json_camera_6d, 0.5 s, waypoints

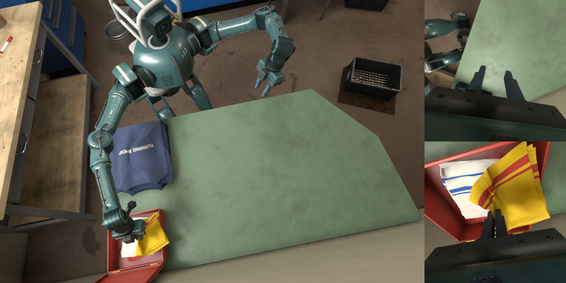R -301 394 895, 13 63 77, 98 -21 0, 4. L 208 -221 920, -16 49 85, 49 79 -37, 40. Base. Camera 1843, -8 -38 -92
{"right": {"position": [-0.301, 0.394, 0.895], "rotation": [-0.161, -0.751, 0.640, 0.978, -0.207, 0.004], "gripper": 0.004}, "left": {"position": [0.208, -0.221, 0.920], "rotation": [0.858, -0.358, 0.369, 0.488, 0.793, -0.365], "gripper": 0.040}, "base": [0.000, 0.000, 0.000]}

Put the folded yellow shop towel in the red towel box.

{"right": {"position": [-0.326, 0.412, 0.917], "rotation": [-0.138, -0.752, 0.644, 0.983, -0.184, -0.005], "gripper": 0.006}, "left": {"position": [0.208, -0.221, 0.920], "rotation": [0.858, -0.359, 0.368, 0.488, 0.793, -0.365], "gripper": 0.040}, "base": [0.000, 0.000, 0.000]}
